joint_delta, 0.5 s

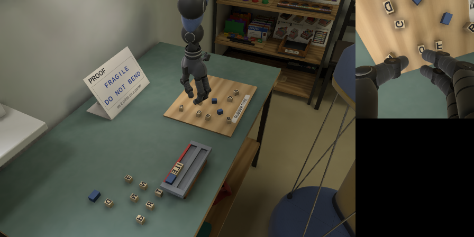R joints 104 54 -115 122 -74 1 33, 620 -308 103, -2 2 -100, -54 84 3, 21, tips 0 -22 177, 15 21 178, -15 21 178. Torso joints 666. Camera 783 595 797, -7 -75 -66, -99 14 -4

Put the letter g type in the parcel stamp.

R479566487500512467590501t500499500i500500500m500500500
